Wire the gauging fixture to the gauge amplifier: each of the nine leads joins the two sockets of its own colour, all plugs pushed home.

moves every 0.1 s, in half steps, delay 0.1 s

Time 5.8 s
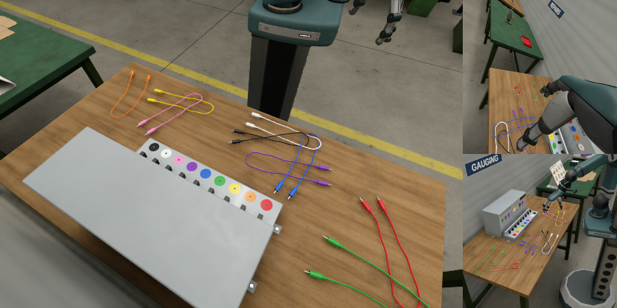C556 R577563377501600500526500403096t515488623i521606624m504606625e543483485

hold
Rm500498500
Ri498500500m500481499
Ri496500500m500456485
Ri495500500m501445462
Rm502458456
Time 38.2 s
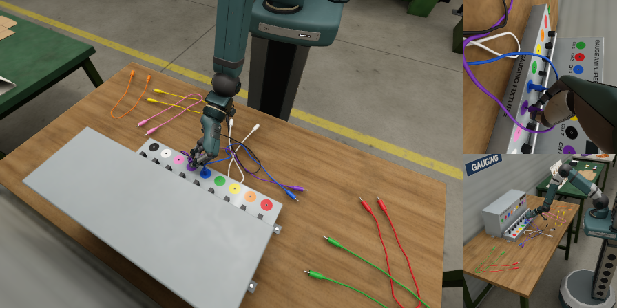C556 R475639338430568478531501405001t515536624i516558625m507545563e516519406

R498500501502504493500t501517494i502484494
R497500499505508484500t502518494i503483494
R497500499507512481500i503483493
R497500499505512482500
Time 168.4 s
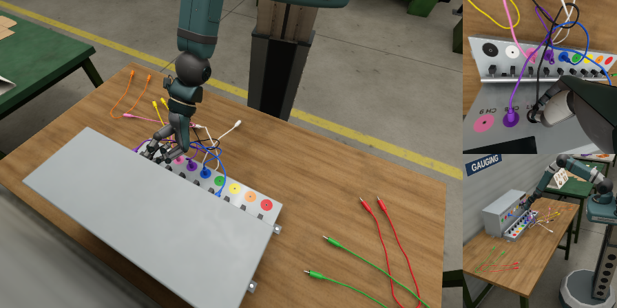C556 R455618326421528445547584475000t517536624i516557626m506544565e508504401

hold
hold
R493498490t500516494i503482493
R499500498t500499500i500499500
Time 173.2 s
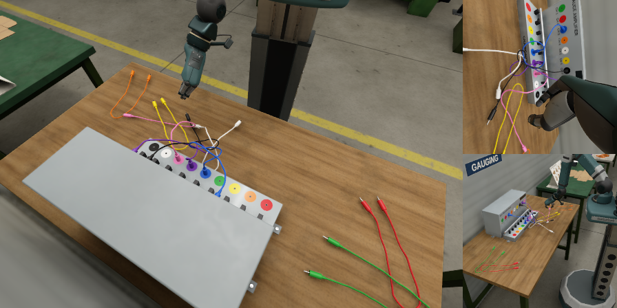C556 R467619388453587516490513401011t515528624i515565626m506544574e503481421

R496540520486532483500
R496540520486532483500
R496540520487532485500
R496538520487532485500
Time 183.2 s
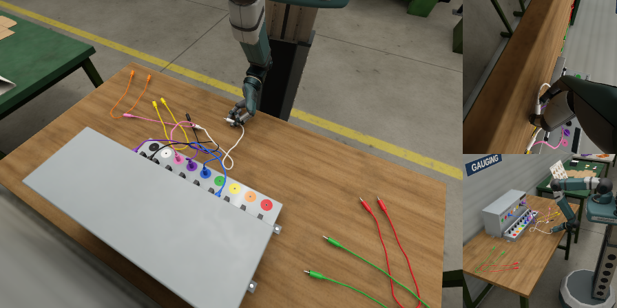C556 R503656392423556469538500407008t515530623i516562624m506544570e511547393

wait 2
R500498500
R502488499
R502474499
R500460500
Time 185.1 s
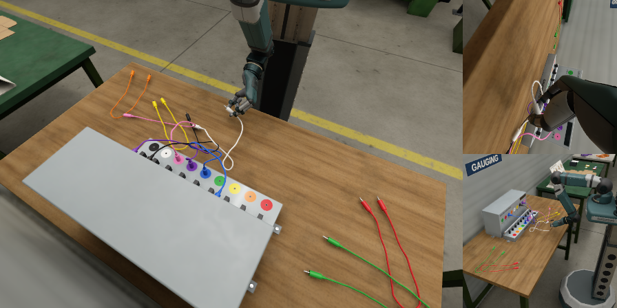C556 R503644392425560471534498406008t516530623i516563624m506544570e510533392

R489546506499522471500
R489534504499522469500
R490520503500524468500
R490506501501524470500
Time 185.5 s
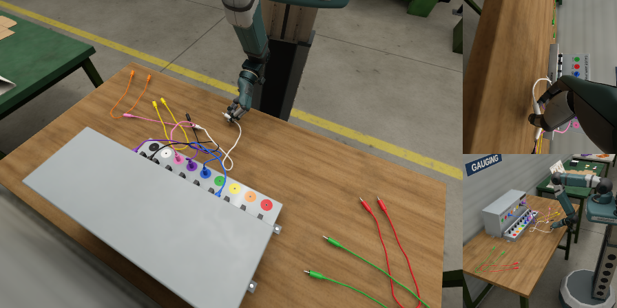C556 R501653393435574482519492402009t516530623i516563624m506544570e507536394

R489500504499524471500
R489500504500524473500
R488500502500524473500
R488498502500526473500
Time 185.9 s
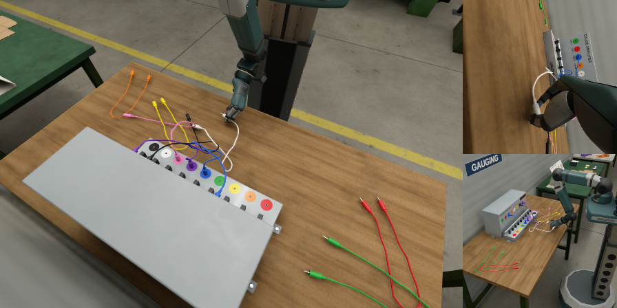C556 R499654394450586491500490401009t516530623i516563624m506544570e504530396

R489498504500528473500
R489500504500528473500
R489502504500528473500
R489500504498528475500
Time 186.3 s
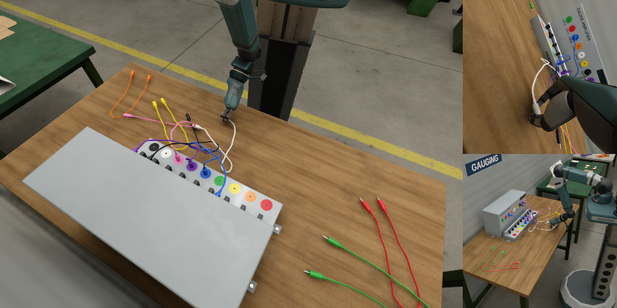C556 R497655395467594499478492403009t516530623i516563624m506544570e501524399

R489500504498528475500
R487500504498530475500
R487502504499528477500
R491502505500524481500
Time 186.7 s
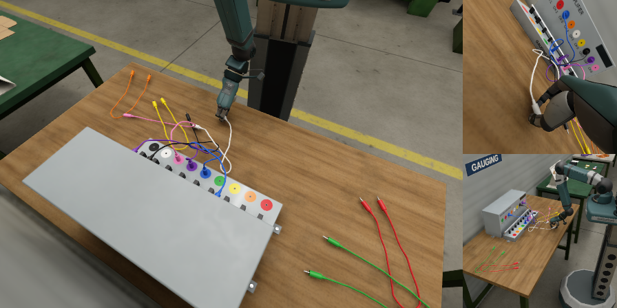C556 R496655396484599503457496410009t516530623i516562624m506544570e498519401

R495500504500516487500i500501501
R497500503t500497501i500504501m500500502
R498500501t499495501i499506501
Rt499495501i499506500m500499503
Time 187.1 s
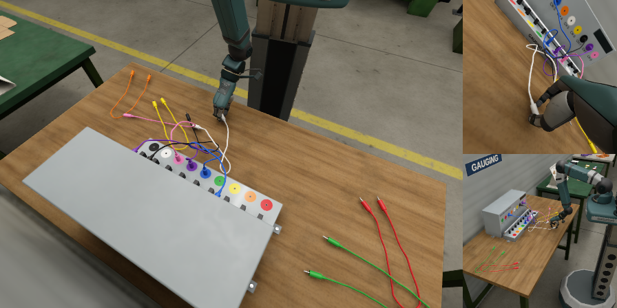C556 R495655397492600504449500414011t515528624i516565625m506544571e497517403

Rt500496500i499505500m500500502
Rt500498500m500500502
Ri500501500
hold
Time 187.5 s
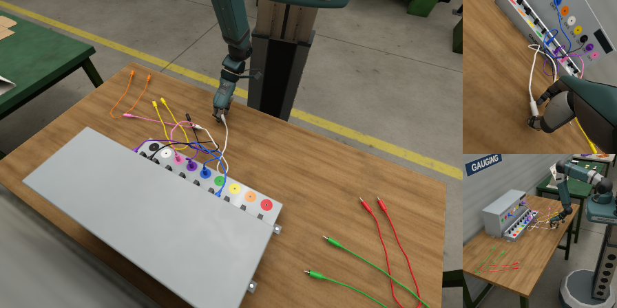C556 R495655396492600504449500414018t515524624i515570625m506543574e497517403

hold
hold
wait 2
R498500501496512493500
R498500501491524486500
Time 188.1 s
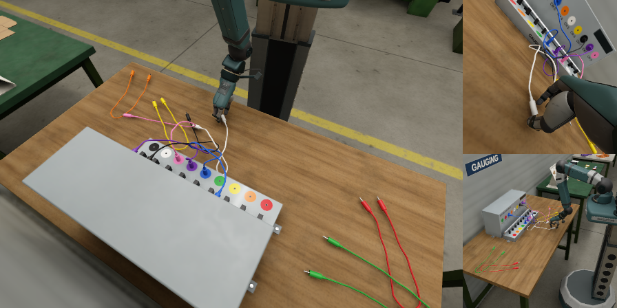C556 R495655396492600504449500414018t515524624i515570625m506543574e497517403

R496500501488530483500
R496502501489528485500
R497502503487528485500
R499500503485528486500
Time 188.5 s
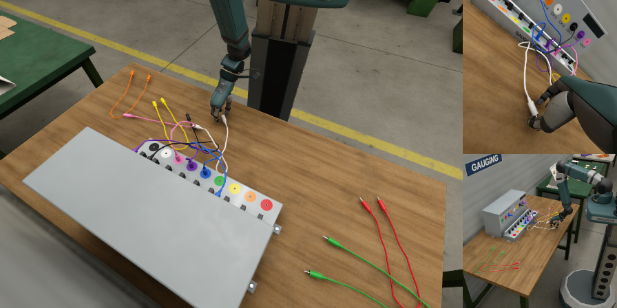C556 R495655396503600498434500425018t515524624i515570625m506543574e495517404

R497500505485528486500
R497502503486528488500t500505500i500495500
R499502504484528488500t500503500i500497500m500500499
R499502504482528489500m500500498
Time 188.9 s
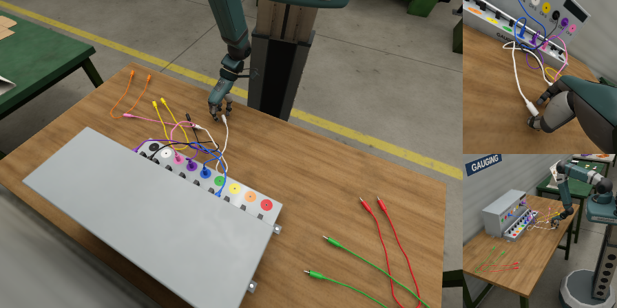C556 R495655396511598486420500440017t514524624i515569625m506543574e494519405

R499502504482526489500t501503500i500498500m500500497
R499502503480526490500
R499504504478526490500m500500498
R499504504479524492500t500502500i500498500
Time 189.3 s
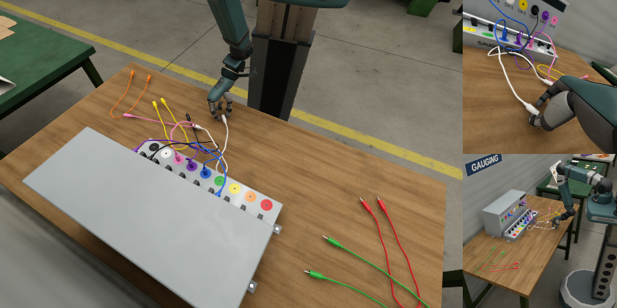C556 R495655397514595471410500456011t515528624i515566625m507543572e492523405

R499502503486514496500
R498502501t500502500i500498500
Rt500501500
R498502501500500500500t500504500i500495500m500500504
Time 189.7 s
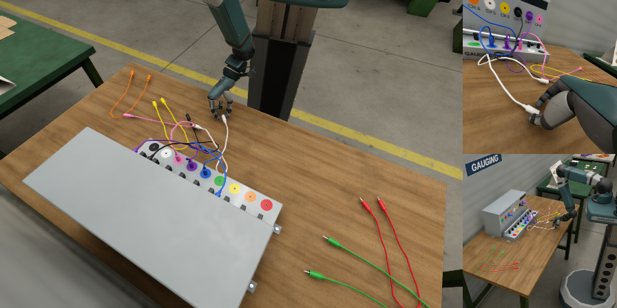C556 R495655397514591460406500467009t515530624i516564625m507543570e491527405

Ri500495500
Rt499505500i500495500
Rt499505500i500494500
Ri501494500
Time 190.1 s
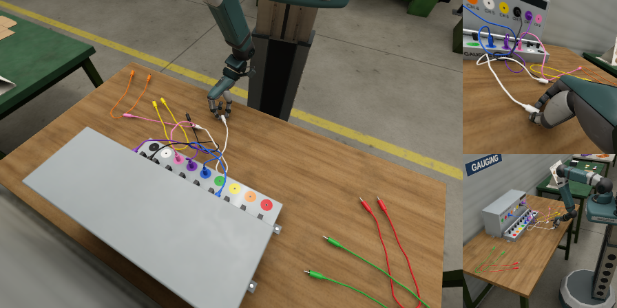C556 R495655397514590460405500467004t516533624i516560626m507543574e491527405

Rt499502499i500497499
R500502500503498501500t500503499i501497498m500500498
R492502502512490505500m500500497
R485502507522480510500
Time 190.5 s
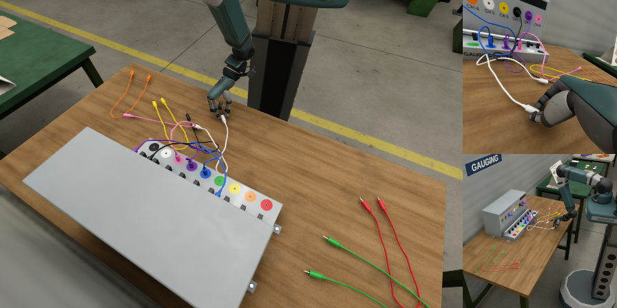C556 R495655397514591460406500467002t516533625i516558626m507543574e491527405

R482502508527474512500t498503499m500500498
R482502510527472512500
R484502509525472513500
R486502509523470514500
